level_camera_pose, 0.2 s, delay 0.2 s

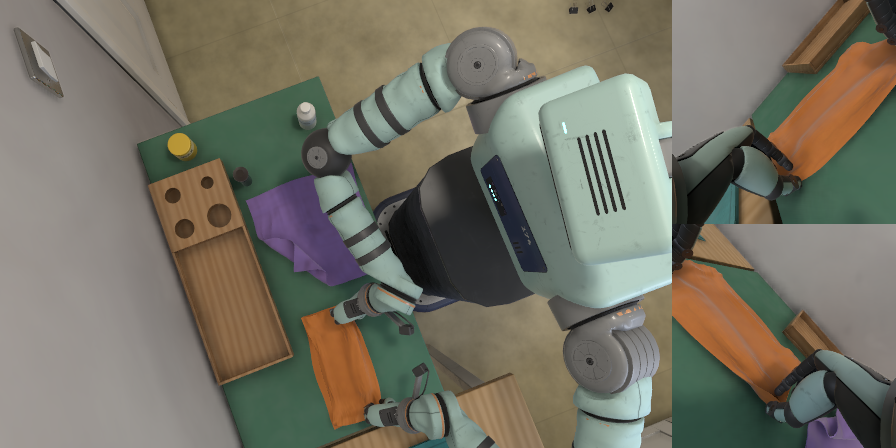R 19 1151 -66, -3 100 -1, -95 -4 -32, 4, tips 13 26 104, 13 49 106, 5 37 62. L 85 1151 -261, -3 100 -1, 95 3 32, 3, tips 13 -28 105, 13 -51 106, 5 -36 62. Base. Camera 1165, 0 99 11, 100 0 0
R505788233497600499405496468004t500500500i500500500m500500500 L521788185497600499595503532003t500500500i500500500m500500500 B500500500

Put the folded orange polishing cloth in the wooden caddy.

R504788233497600499405497468000t500507500i501491499m500500499 L520788184497600499595503532000t500496500i501512497m500500499
